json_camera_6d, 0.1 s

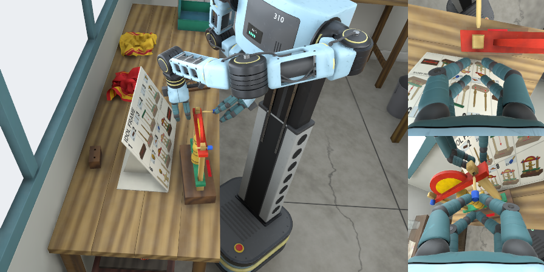R 57 -73 1283, -80 60 3, -10 -18 98, 8, tips 19 -13 130, 19 11 131, -19 5 130, -19 -6 130. L -74 -76 1270, 10 68 72, 12 71 -69, 17, tips 19 17 131, 19 -17 131, -19 -17 131, -19 17 131. Base. Camera 1098, 7 -70 -71
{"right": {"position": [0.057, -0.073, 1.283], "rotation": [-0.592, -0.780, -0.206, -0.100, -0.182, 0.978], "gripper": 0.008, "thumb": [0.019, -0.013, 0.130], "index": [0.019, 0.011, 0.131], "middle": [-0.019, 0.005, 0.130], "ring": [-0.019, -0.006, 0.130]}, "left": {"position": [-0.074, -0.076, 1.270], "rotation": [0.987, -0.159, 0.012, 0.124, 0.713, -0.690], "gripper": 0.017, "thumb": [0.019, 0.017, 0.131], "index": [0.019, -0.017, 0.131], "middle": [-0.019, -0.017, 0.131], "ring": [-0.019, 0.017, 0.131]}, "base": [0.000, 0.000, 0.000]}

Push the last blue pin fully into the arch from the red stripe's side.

{"right": {"position": [0.046, -0.072, 1.282], "rotation": [-0.597, -0.777, -0.199, -0.091, -0.181, 0.979], "gripper": 0.000, "thumb": [0.019, -0.004, 0.126], "index": [0.019, -0.004, 0.124], "middle": [-0.019, -0.008, 0.123], "ring": [-0.019, 0.008, 0.123]}, "left": {"position": [-0.066, -0.077, 1.270], "rotation": [0.987, -0.161, 0.009, 0.123, 0.715, -0.688], "gripper": 0.018, "thumb": [0.019, 0.017, 0.131], "index": [0.019, -0.017, 0.131], "middle": [-0.019, -0.017, 0.131], "ring": [-0.019, 0.017, 0.132]}, "base": [0.000, 0.000, 0.000]}
